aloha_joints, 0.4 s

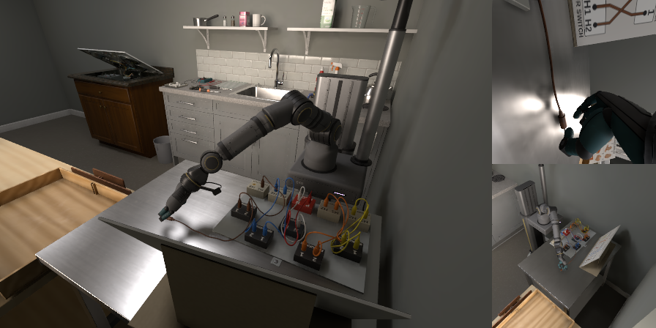R joints 14 53 -23 71 44 10 -78, 618 -335 119, 5 -61 -79, 100 9 -1, 11, tips 14 23 90, 14 56 91, 5 37 62. Torso joints 550. Base. Camera 1019 142 621, -78 -40 -49, -47 89 1
[0.247, 0.921, -0.400, 1.247, 0.766, 0.173, -1.369, 0.14, 0.014, 0.023, 0.090, 0.014, 0.056, 0.091, 0.005, 0.037, 0.062, 0.550, 0.000, 0.000, 0.000]

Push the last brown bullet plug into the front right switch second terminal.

[0.305, 0.935, -0.300, 1.265, 0.765, 0.107, -1.431, 0.05, 0.014, 0.028, 0.090, 0.014, 0.051, 0.091, 0.005, 0.037, 0.062, 0.550, 0.000, 0.000, 0.000]
